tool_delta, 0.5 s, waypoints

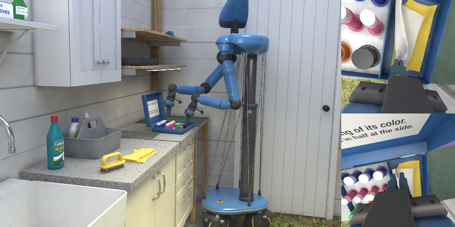R -17 428 3007, -16 98 10, 31 -5 95, 11. L 136 493 2966, -29 94 14, 32 -5 95, 2. Base. Camera 538, 0 14 99, 100 -1 0

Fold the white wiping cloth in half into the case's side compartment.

R500500500 L497490506500500500498 B500500500
